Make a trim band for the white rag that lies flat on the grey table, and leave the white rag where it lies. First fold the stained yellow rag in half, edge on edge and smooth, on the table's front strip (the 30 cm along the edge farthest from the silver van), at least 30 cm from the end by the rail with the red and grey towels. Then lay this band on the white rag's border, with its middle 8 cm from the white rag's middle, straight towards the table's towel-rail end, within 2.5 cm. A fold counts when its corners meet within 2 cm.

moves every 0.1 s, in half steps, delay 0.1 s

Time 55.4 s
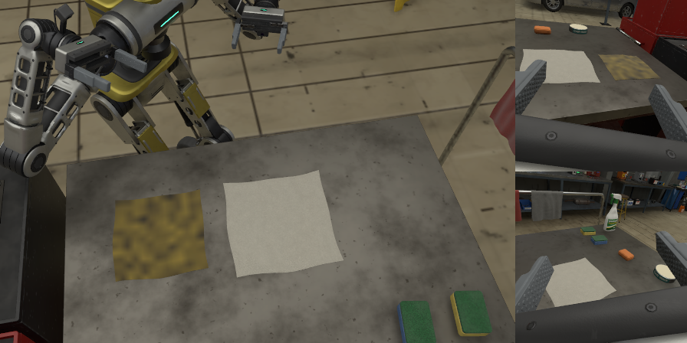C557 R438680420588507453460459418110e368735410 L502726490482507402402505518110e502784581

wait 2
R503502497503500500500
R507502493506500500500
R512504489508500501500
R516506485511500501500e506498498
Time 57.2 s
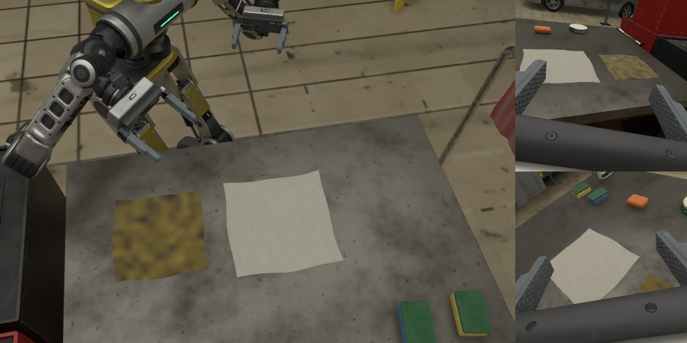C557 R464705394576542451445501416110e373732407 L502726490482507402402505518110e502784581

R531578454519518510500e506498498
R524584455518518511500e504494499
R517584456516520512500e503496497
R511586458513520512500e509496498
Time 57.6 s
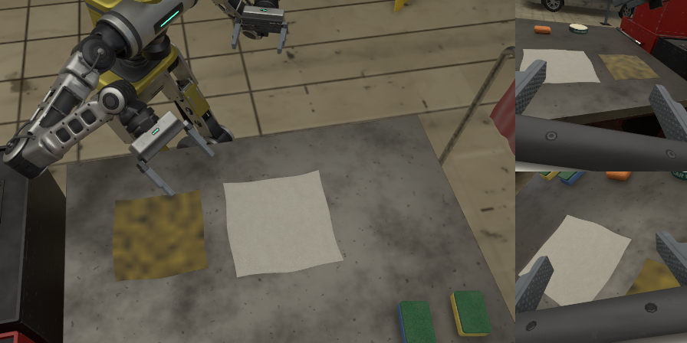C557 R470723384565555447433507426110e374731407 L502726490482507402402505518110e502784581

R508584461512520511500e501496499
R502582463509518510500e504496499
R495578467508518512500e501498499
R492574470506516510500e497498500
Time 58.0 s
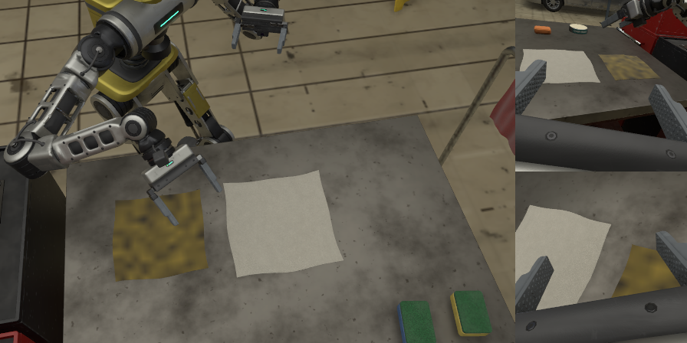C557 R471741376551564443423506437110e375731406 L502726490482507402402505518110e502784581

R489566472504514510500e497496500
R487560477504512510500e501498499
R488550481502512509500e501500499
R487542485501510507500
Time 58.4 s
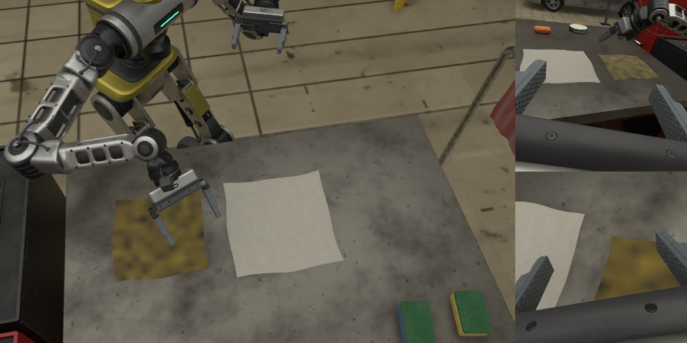C557 R468755370541569440416502445110e375730406 L502726490482507402402505518110e502784581

R488534489501506504500
R492526491501504504500
R495514494
R499506499500502500500
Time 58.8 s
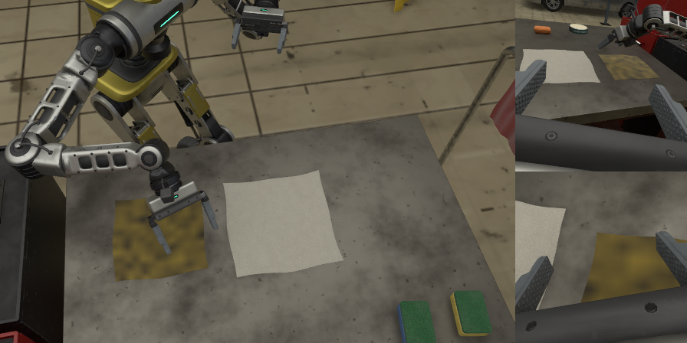C557 R466761368537571440414500448110e375731406 L502726490482507402402505518110e502783581

hold
hold
R500500500500500500496 L500502473504500499496
R500500500500500500488 L499504445510500499488
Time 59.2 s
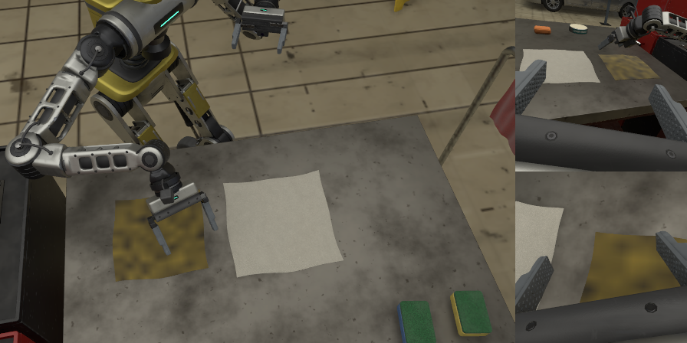C557 R466761368536571439414500449110e375731406 L502726489482507402402505518109e502783581

L495508422516500500500
R500500500500500500491 L484514410520498498491
L467520409523498496500e528474403
R500500500500500500491e499492499 L450524416524498497491e514476402
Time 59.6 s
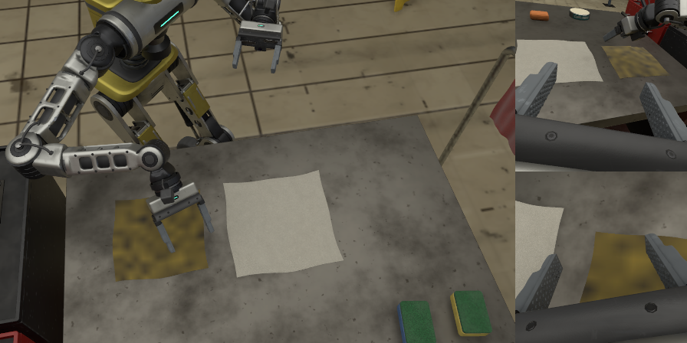C557 R466761368536571439414500449089e375731406 L498729469483523404402504518089e511777561

L436530428526498499500e503476409
R500498500500500500491 L429536438527498497491e492478416
L433540434526498496500e485478417
R500500500500500500492 L442542426524498497492
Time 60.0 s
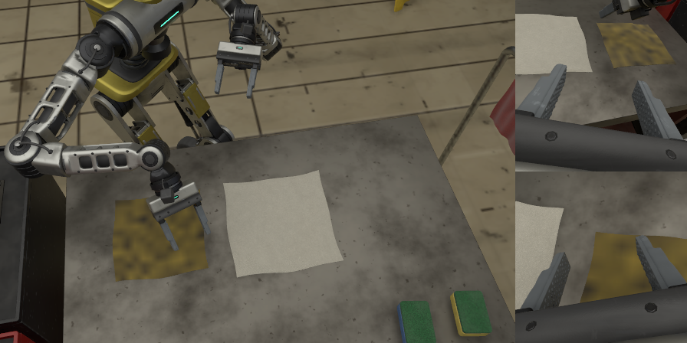C557 R466761368536571439414500449071e375730406 L484737453485541410402502518071e510772542

R500500500 L451544423523500499500
R500500500500500500492 L457546421523500499492
L459550421523498499500
R500500500500498500493 L459552421521498497493e475466439
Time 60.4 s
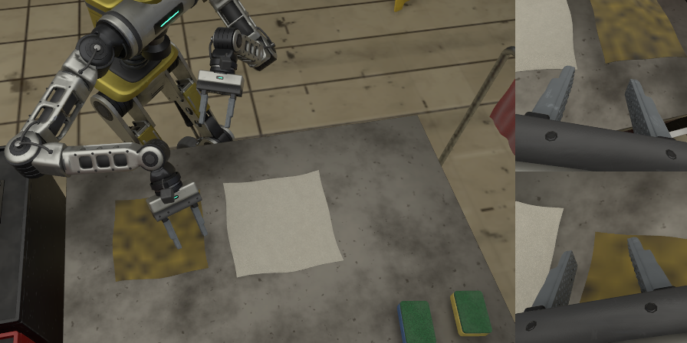C557 R466761368536571439414500449055e375730406 L475746438486555418401501517055e506768530

L459552424521500497500e493448444
R500500500500500500496 L460550428520500498496e503434449
L469544442516498500500e500442457
L480532459513498499500e495458470
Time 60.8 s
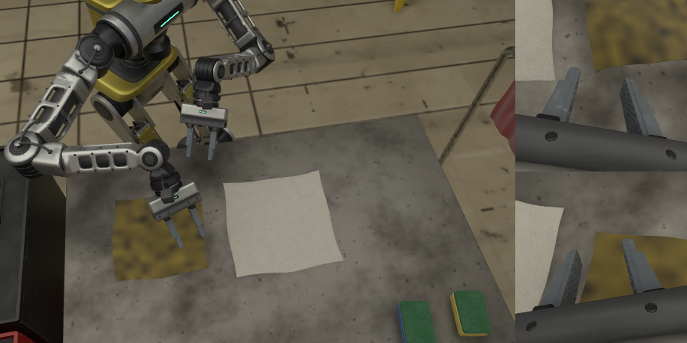C557 R466761368536571439414500449044e375730406 L466758422488568427401501516044e504758517

L490516480e497478484
L496504493
hold
hold
R505512482500500500491 L494512481500502500491e499488493
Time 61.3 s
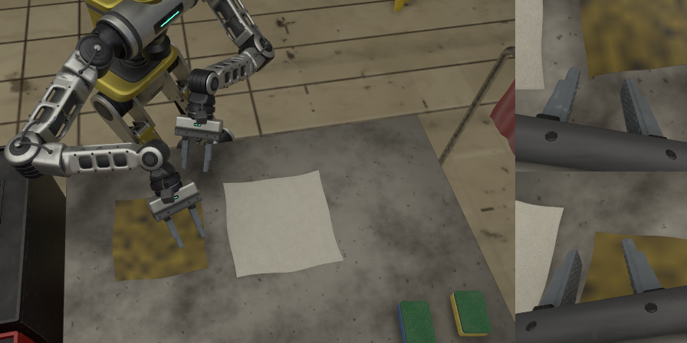C557 R466761368536571439414500449044e375730406 L464761418489571430401500516044e503752513

R512526465500502500484 L488526462500502500484e494476484
R514540461 L488538457e493474483
R513544467 L491544463e488486487
R510540478 L493540474e486500491
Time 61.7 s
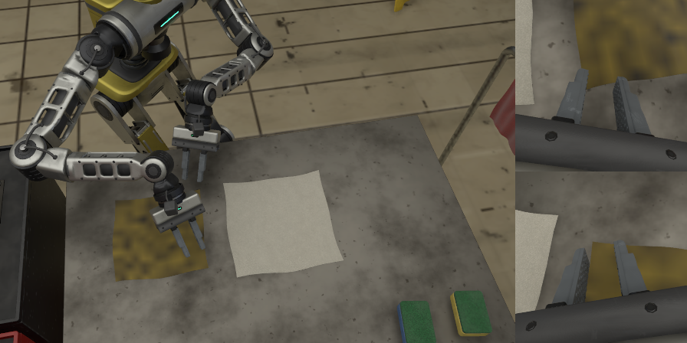C557 R468766362536571439414500450028e377732406 L462766411489571431401500517028e502748510

R505532488 L497532487
R503528495 L498526494
R503522497 L499522496
R501514499 L500514497
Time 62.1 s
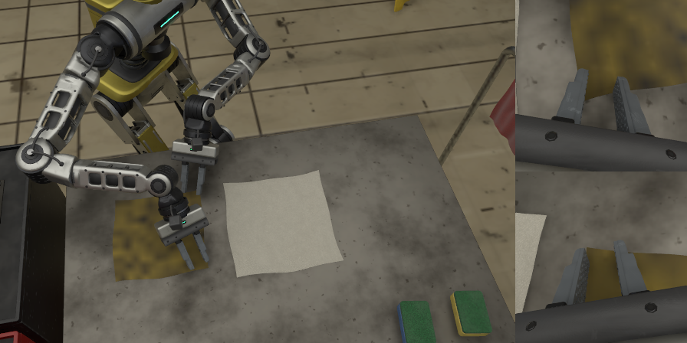C557 R470774359536571439414500449028e379735405 L461774407488571430401500517028e499749509

hold
hold
R499506501501500501490 L501506501501500501490
R500506500501500501490 L503506500501500501490
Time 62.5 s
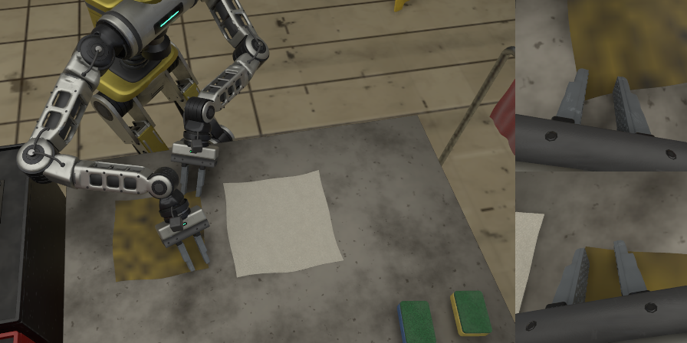C557 R470775359536570438414500450028e379735405 L461774407488570430401500517028e499749509

R499504499501500501490 L503504500501500499491
R499504499501500501491 L501504499501500499491
R499504499500500500491 L500504500501500499495
hold
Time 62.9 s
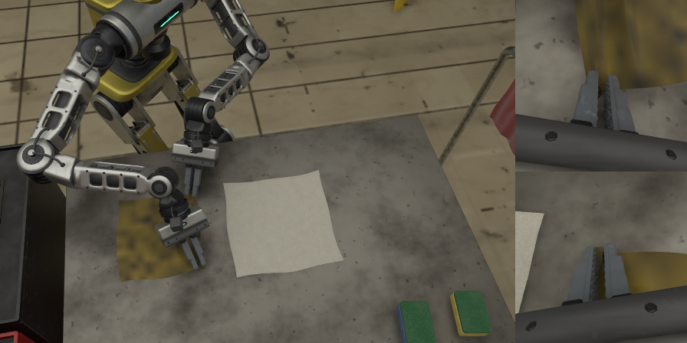C557 R470775359536570439414500449007e379735406 L461774407488570430401500517002e499749509

R499504499501500501495
hold
hold
R499482501 L501482504501500501490
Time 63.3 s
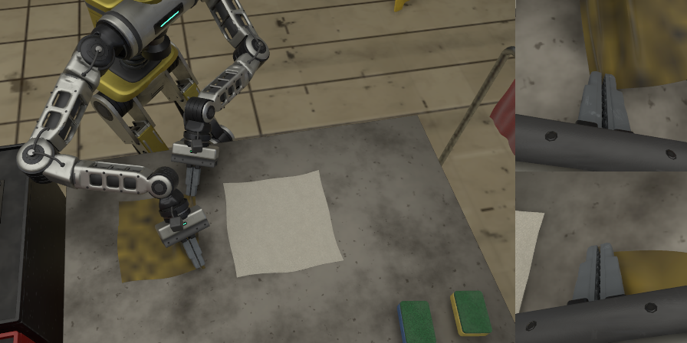C557 R470775359536571439414500449002e379735406 L461774407488570430401501517002e499749509

R501458504 L502458506
R506434510 L506436513
R515422516 L511424522501498499500
R524414527500498500500 L522418531
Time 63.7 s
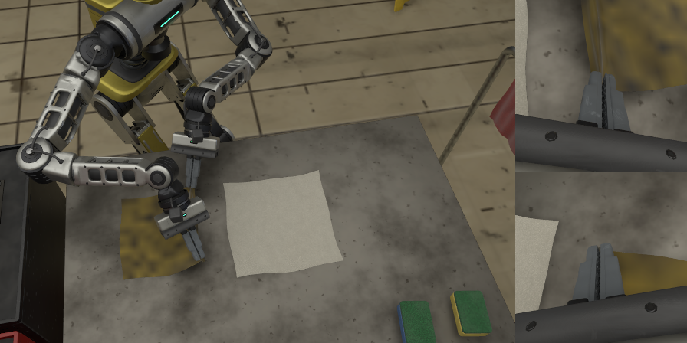C557 R471762361536571439414500449002e381733405 L463762410489570430401500516002e502744509

R533410535 L529414539500498500500
R539410541499498499500 L533414546
R540414545 L535418552501498501500
R541418546499498501500 L535422552503498500500
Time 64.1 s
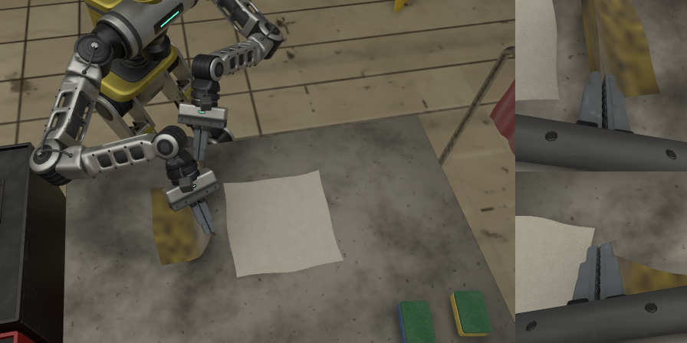C557 R478746369537571440415501448002e389732403 L469745418490570429401500515002e508738511

R541420546499498501500 L537426550501498499500
R541426546 L537430550e527474521
R541432549499498499500 L537436553501498501500
R536446543 L531448547
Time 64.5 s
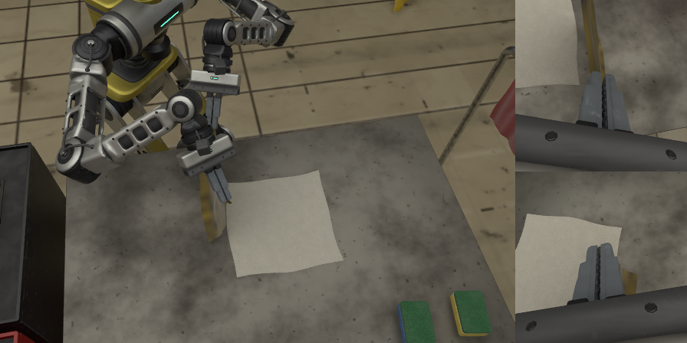C557 R489727382538571441416500446002e408727402 L478727430491570429401500513002e517730518

R526460533e538470504 L523462535
R513478515e518476503 L512480519
R504490502 L504494507
hold
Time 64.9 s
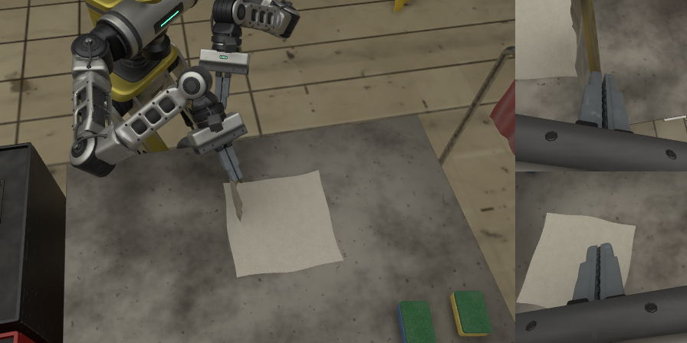C557 R492722387538571441416500446002e413723403 L481722435491570429401500513002e520727520

hold
hold
hold
hold
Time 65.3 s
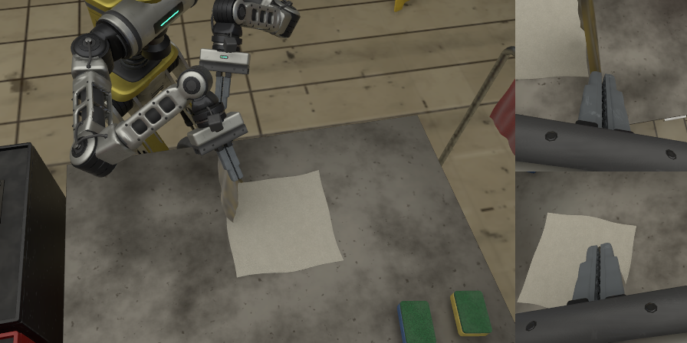C557 R492722387539571441416501446002e414723403 L482722435491570429401500513002e520727521

R483516493 L482516497
R464530489 L465532494
R450534486 L448536490
R443530484500500500500 L441532488
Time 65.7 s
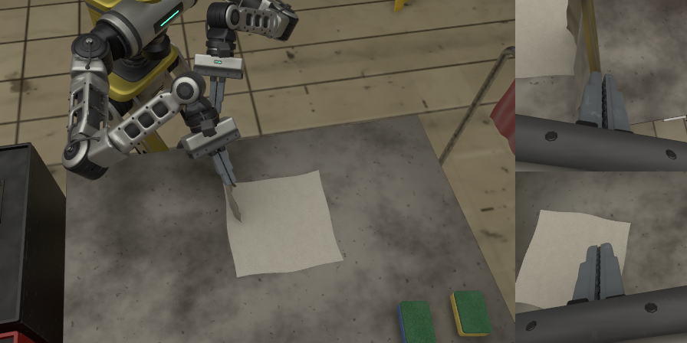C557 R486727385539571441416501446002e406726402 L475727434491570429401500512002e518729518

R439526485501500501500 L437528489
R436524485503500503500 L434526489
R439526485503500503500 L437528489
R441530485 L441532491
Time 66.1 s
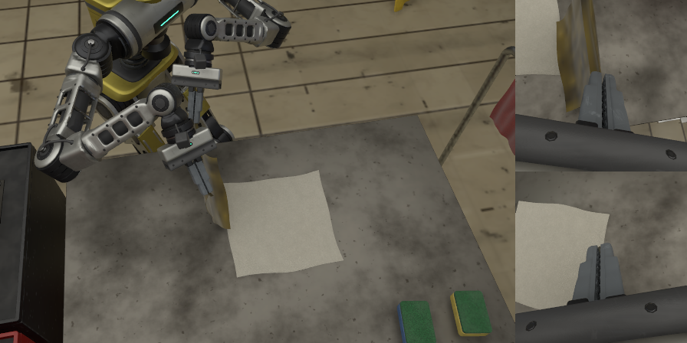C557 R473733383538573443416500445002e390727402 L462732431491570429401500512002e512731513

R444534485501502501500 L444536491
R447538486503502503500 L445540490
R451540487503500503500 L447542491
R454542487503500503500 L451544493e481498485
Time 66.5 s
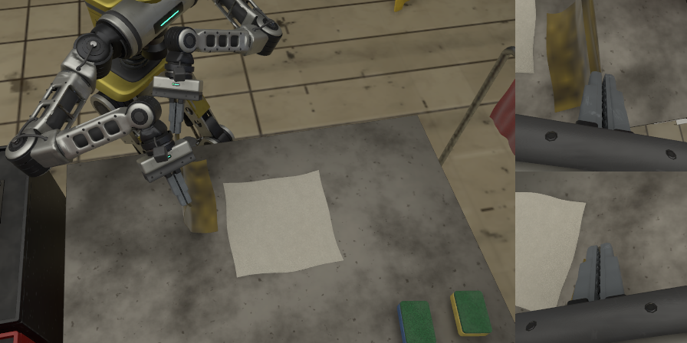C557 R461741381536575444416500445002e374725406 L451741429491570429401500512002e506733509

R455544489 L454548493e482496486
R458546489503500500500 L456548493
R464544489503500500500 L462546496
R472536490501500501500 L470540497
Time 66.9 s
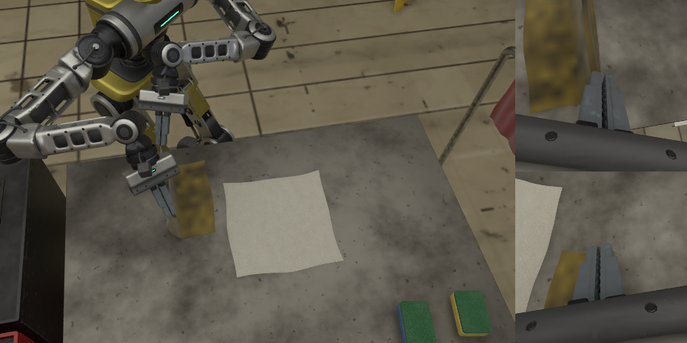C557 R453751379536576446416501445002e362720412 L442750427491570429401500512002e502735506

R483520493 L482524497
R493506495
hold
hold
R521504500 L520508504
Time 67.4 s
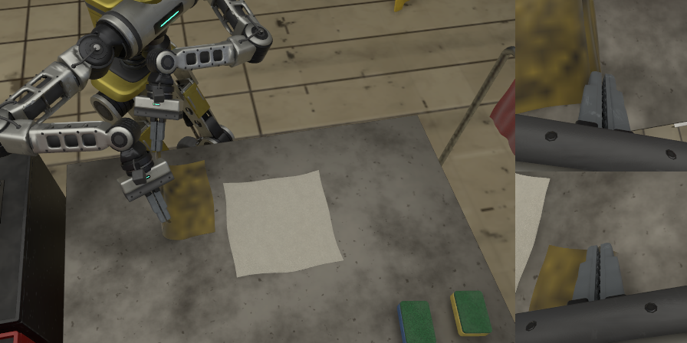C557 R450754378535577447416500445002e360719413 L440753427491570429401500512002e501736506

R547510504499502501500 L542514505
R561518505499504501500 L556520506
R561522505 L559526506
R556528506 L555532508501502499500
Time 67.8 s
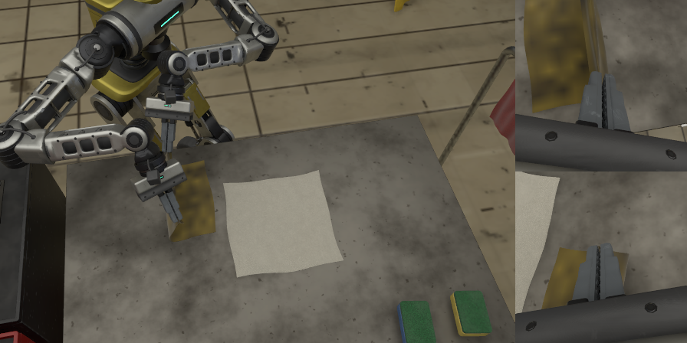C557 R460757380534577446416500446002e372728407 L450756428491570429401500513002e509739512

R552534507 L549538507
R544538507e542520490 L542542508
R537540505e532518493 L536544508
R531540505 L529544506
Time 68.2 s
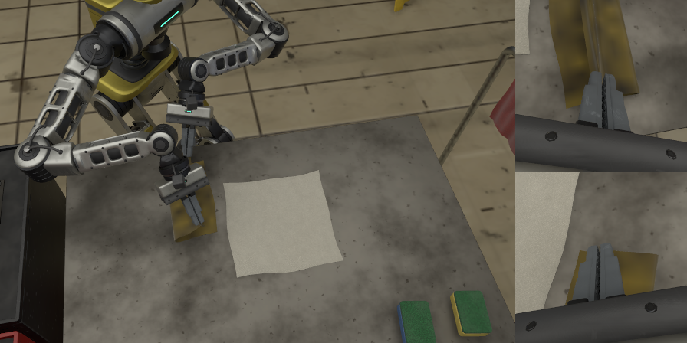C557 R470764381534577446415500447002e381732405 L459763429491571430401500513002e513742517

R522542504 L521544505
R515534502 L514538504
R508526501499500499511 L508530503500500500511
R504518499 L503518500
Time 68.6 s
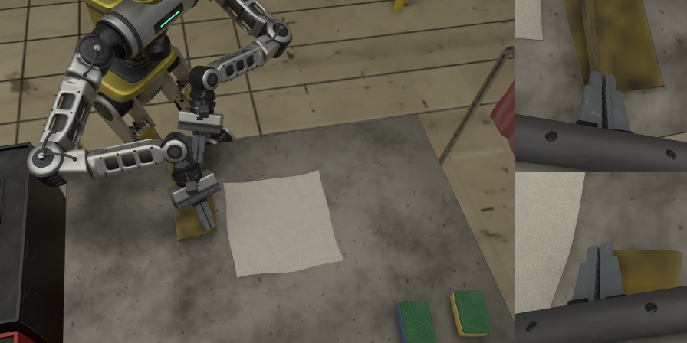C557 R476773382534577446415500447002e386737404 L465772430491571430401500513003e516748523

R501508499500500500519 L501508499500502500515
R501500501
R500498503500500500503 L500500500500500500503
R499498501 L499498499
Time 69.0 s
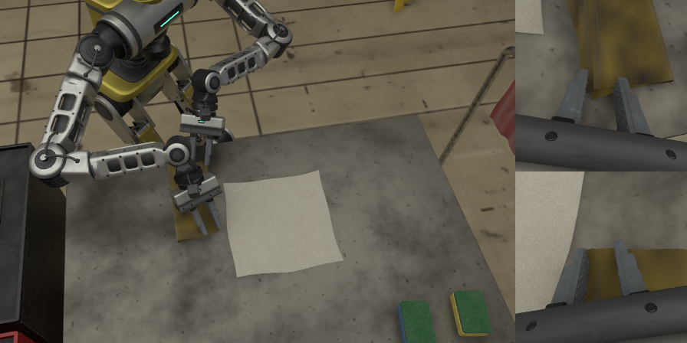C557 R476774382534577445415500447031e386738404 L465774430491571430401500514031e516748523

R499494499 L499494499
R500478500 L500478500
R496462501500500500504 L496462501500500500504
R474456504 L480456502500498500500
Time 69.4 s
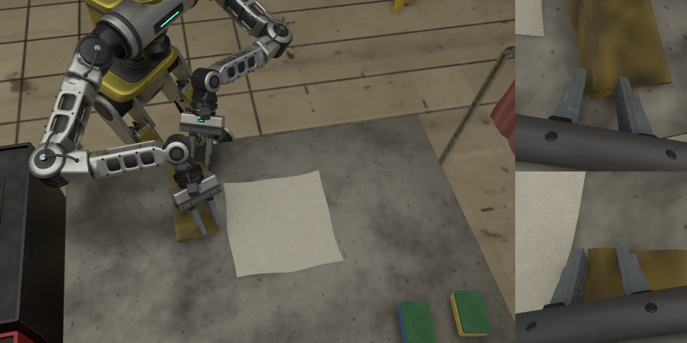C557 R476772382534576445415500447031e386737404 L465772430491571430401500514031e516747523

R450458507500500500506 L462460502500496500506
R433468512 L446470502500494500500
R426482513500500500503 L442482504500494500503
R437494510 L449492503500496500500
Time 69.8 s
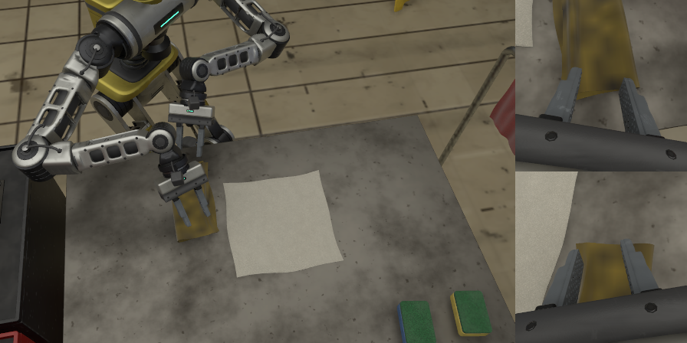C557 R466763384534576445415500447041e376731406 L457763431492571430401500511041e513743517

R454498509 L463498501500496500500
R476500503 L482500500
hold
R500502500
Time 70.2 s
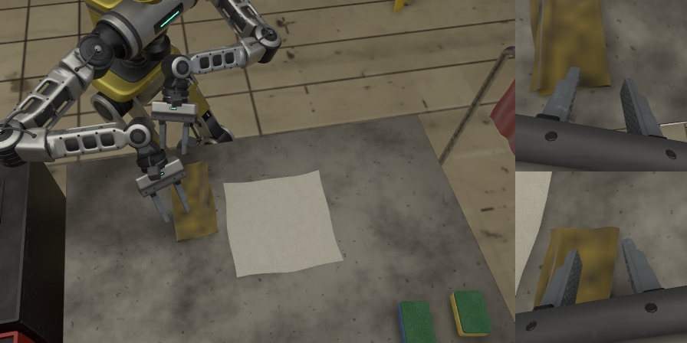C557 R455762386534576445415500447044e365724410 L449762431495571429400500508044e508742512

hold
R500502497501500501497 L499502499500500500497
R501510480 L492510485
R504518465500498500497 L486520469500498500495
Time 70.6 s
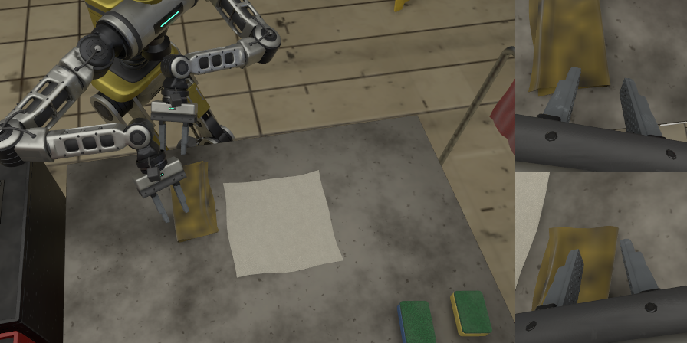C557 R456763385534577446415500447041e365724410 L449763431495571429400500508041e507742512

R502530460499496499500 L484532466
R504538465 L485538471500498500500
R503538479500498500500 L493534483
R501530492 L496530493
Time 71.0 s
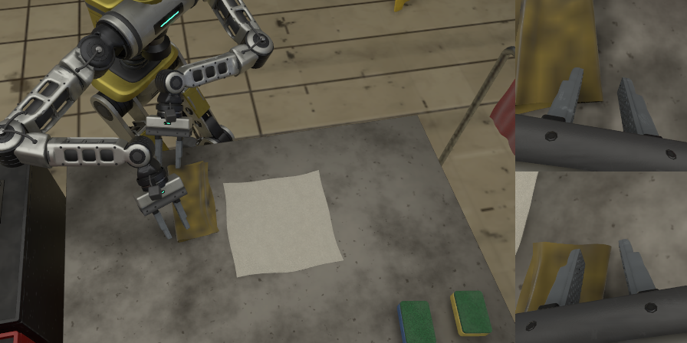C557 R456771377535577446417500445038e365725410 L445770424496571430400500506038e502745509

R500524500 L499526499
R501520501500500500491 L501520501500500500491
R503514503 L506512500
R507504505500500500492 L508504501500500500482
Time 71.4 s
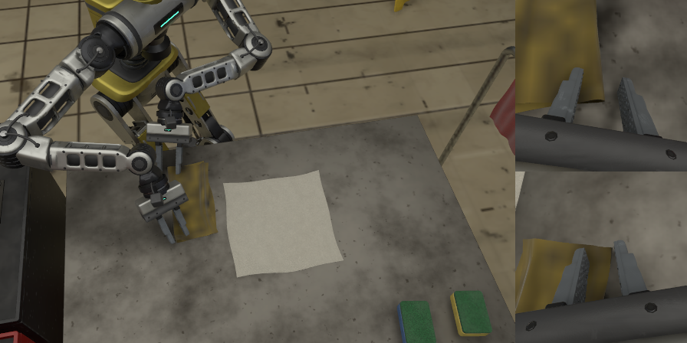C557 R457775377536576446417500445029e365726410 L446774424496570429400500506038e501747510

R508504506 L513504499
R510504505501500501490 L513504499501500501473
R510504505 L511504498
R508504506500500500495 L510504499501500501492
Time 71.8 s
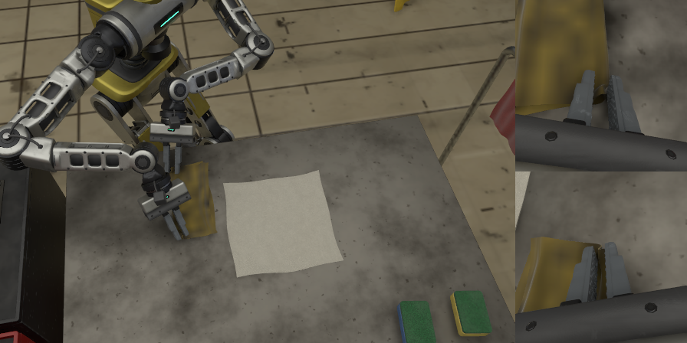C557 R458775378535576446417500445010e367727409 L448774424495570429400500506011e503747510

R507504505500500500495 L510504499501498499494
R505504503
L504504499
R501502501 L504502499
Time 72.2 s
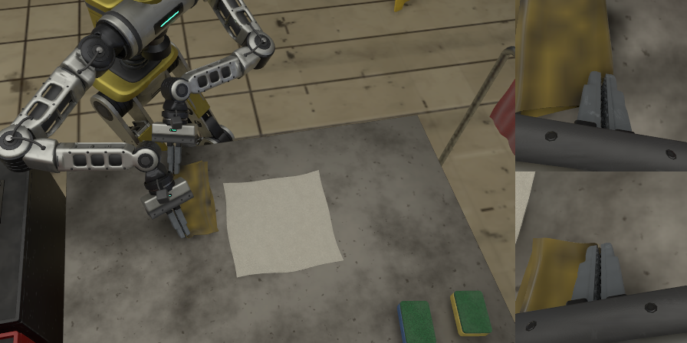C557 R460775379536576446417500445003e368728409 L449774423496570429400500506004e503747511

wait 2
L501502501
hold
R503498500 L503498500
R506482500 L506482500
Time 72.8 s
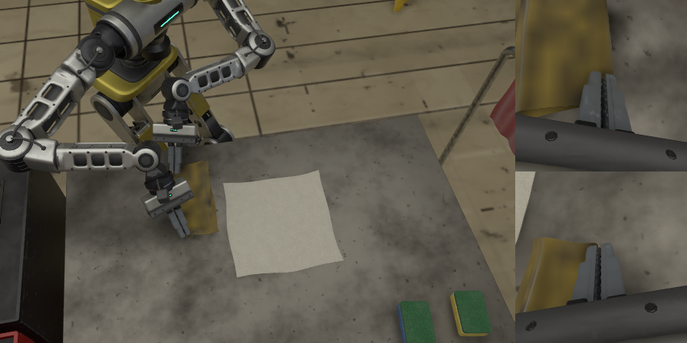C557 R460774379535576446417500445003e368728409 L449774423496571429400501506003e504747511

R510460502 L510460502
R520440504 L520442501
R531432502500500497500 L530432500
R541432495 L541430498
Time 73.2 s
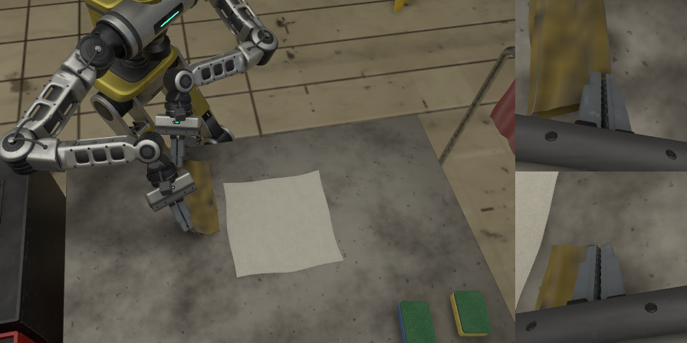C557 R464763379536576446417501445003e373729407 L454763424496571429400500506003e507741511

R550432493497498497500e553508482 L551434495500498497500
R563440495498498494500 L566442493499496496500
R573450494498498491500 L575450495500496494500
R588460494497498487500 L590460495499496490500
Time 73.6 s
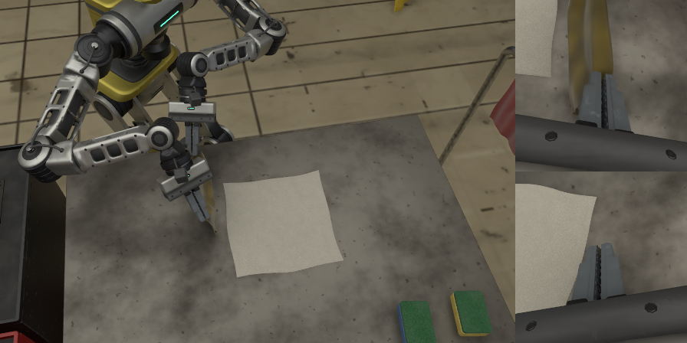C557 R478750378540574446418503443003e387731403 L468749423500571429400503504003e512733514

R597466494497498484500 L599468495500496484500
R601474496497498481500 L604476493501496483500
R604480496497498479500 L605480495501496483500
R605486495499498477500 L606486496503496482500
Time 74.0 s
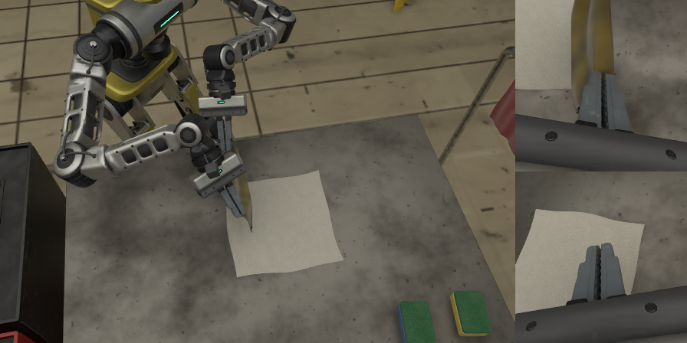C557 R500743377550567445419513442003e406734403 L490744421510570430401515501003e519728519

R605490495499498477500 L608492495503498482500
R605496495497498479500 L607496494501498483500
R605500495497498479500 L608500495501496483500
R605502495497500479500 L608502495501496483500
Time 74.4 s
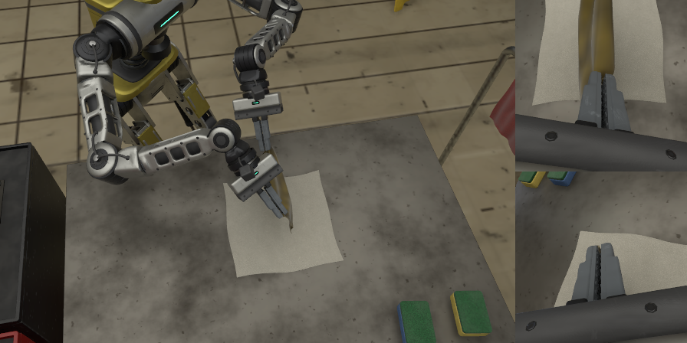C557 R523742376561558446423525441003e423737407 L514742420521569431404528499003e523725524

R605502495497500479500 L607502494500496484500
R605502495497498479500 L608504495500496484500
R604504493497498479500 L608504495500496482500
R604506493497500479500 L605506495500498482500
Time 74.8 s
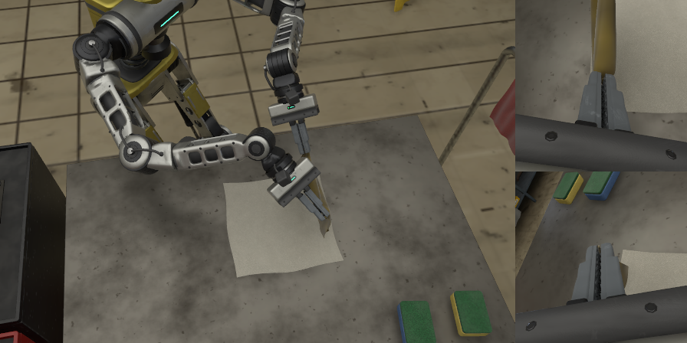C557 R547743374569547445428536440003e440737415 L539743419532566432409540497003e524724526

R602510495497500479500e580472557 L599508495500498484500
R582510496497498484500e569462554 L582508496499496487500
R554504495498500489500e555466550 L557506498499498490500
R527502497499500493500 L528502499
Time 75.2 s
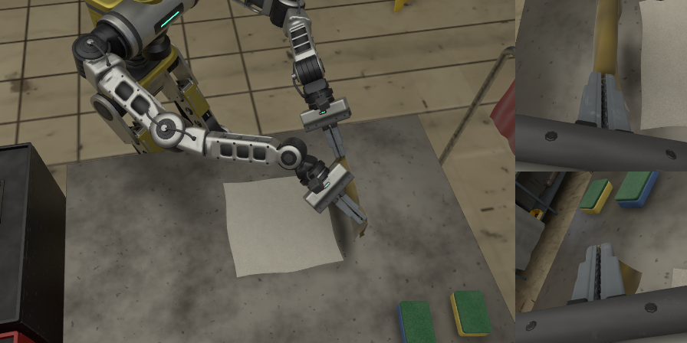C557 R565744374574538445433543439003e456730428 L557745418539563433413549496003e524724525

R509500498
R499500496499500499500 L499502499499498499500
R499500499
L500500500500500500500
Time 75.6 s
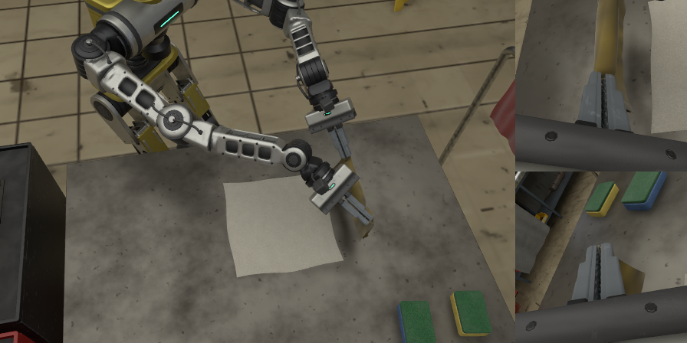C557 R566744373575536445434543439003e457729429 L558745418540562433414550495003e523724525

hold
hold
L500500500
hold
